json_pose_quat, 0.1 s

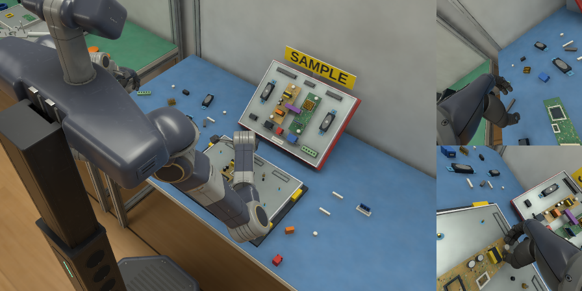R 510 -102 856, 1 -1 -100, 86 51 1, 19, tips 14 29 124, 24 64 125, 6 64 125, -10 40 66, -22 39 58. L 418 398 953, 0 0 -100, -98 -21 0, 52, tips 15 -13 124, 24 -80 125, 6 -80 125, -10 -40 66, -21 -39 60. Base. Camera -307 -677 1978, 52 44 -73, 65 -76 1
{"right": {"position": [0.510, -0.102, 0.856], "rotation": [0.006, 0.496, 0.868, 0.000], "gripper": 0.019, "thumb": [0.014, 0.029, 0.124], "index": [0.024, 0.064, 0.125], "middle": [0.006, 0.064, 0.125], "ring": [-0.010, 0.040, 0.066], "little": [-0.022, 0.039, 0.058]}, "left": {"position": [0.418, 0.398, 0.953], "rotation": [0.000, -0.777, 0.630, -0.001], "gripper": 0.052, "thumb": [0.015, -0.013, 0.124], "index": [0.024, -0.080, 0.125], "middle": [0.006, -0.080, 0.125], "ring": [-0.010, -0.040, 0.066], "little": [-0.021, -0.039, 0.060]}, "base": [0.000, 0.000, 0.000]}

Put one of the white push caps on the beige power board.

{"right": {"position": [0.508, -0.101, 0.858], "gripper": 0.025, "thumb": [0.016, 0.024, 0.125], "little": [-0.022, 0.039, 0.059]}, "left": {"thumb": [0.015, -0.012, 0.124], "ring": [-0.010, -0.041, 0.066]}}
